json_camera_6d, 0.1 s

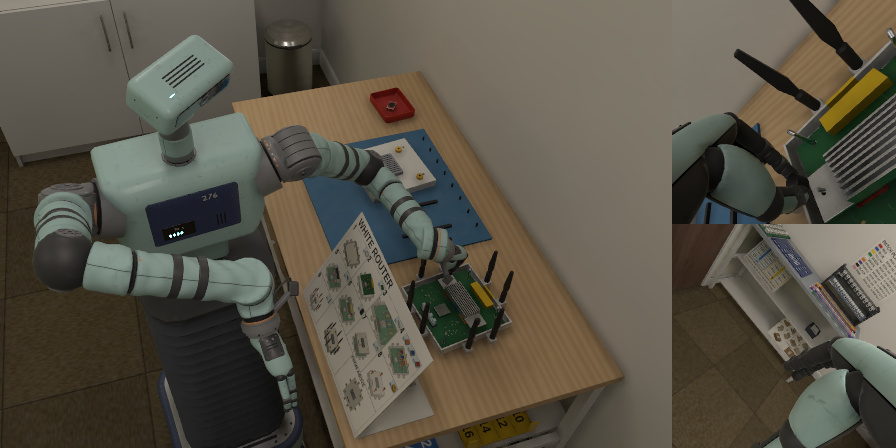R -97 279 1166, -2 67 74, 40 69 -61, 81, tips 13 -10 103, 18 89 104, 3 90 105. L 295 120 1694, -9 59 80, -83 40 -38, 2, tips 14 -28 104, 13 -48 105, 6 -37 53. Base. Camera 1405, 2 -67 -74
{"right": {"position": [-0.097, 0.279, 1.166], "rotation": [0.916, -0.284, 0.283, 0.400, 0.687, -0.606], "gripper": 0.081, "thumb": [0.013, -0.010, 0.103], "index": [0.018, 0.089, 0.104], "middle": [0.003, 0.090, 0.105]}, "left": {"position": [0.295, 0.120, 1.694], "rotation": [0.550, 0.702, -0.454, -0.831, 0.402, -0.385], "gripper": 0.002, "thumb": [0.014, -0.028, 0.104], "index": [0.013, -0.048, 0.105], "middle": [0.006, -0.037, 0.053]}, "base": [0.000, 0.000, 0.000]}

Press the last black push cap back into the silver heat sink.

{"right": {"position": [-0.097, 0.280, 1.166], "rotation": [0.916, -0.284, 0.283, 0.400, 0.688, -0.605], "gripper": 0.081, "thumb": [0.013, -0.010, 0.103], "index": [0.018, 0.089, 0.104], "middle": [0.003, 0.090, 0.105]}, "left": {"position": [0.294, 0.128, 1.705], "rotation": [0.557, 0.699, -0.448, -0.828, 0.430, -0.360], "gripper": 0.000, "thumb": [0.015, -0.042, 0.100], "index": [0.015, -0.036, 0.100], "middle": [0.005, -0.037, 0.054]}, "base": [0.000, 0.000, 0.000]}
